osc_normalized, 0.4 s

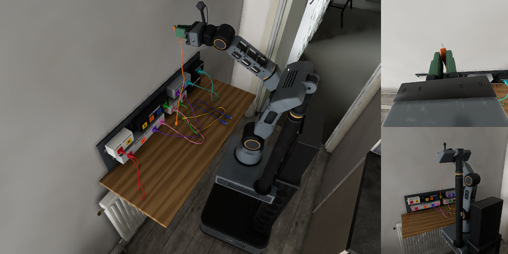R 452 15 1586, 99 -7 -12, -8 -100 -1, 11. Base. Camera 34 859 2099, 26 -59 -76, -92 -40 0

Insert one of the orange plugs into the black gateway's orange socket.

[-0.012, 0.575, -0.089, -0.001, -0.002, 0.103, 0.99, 0.000, 0.000, 0.000]
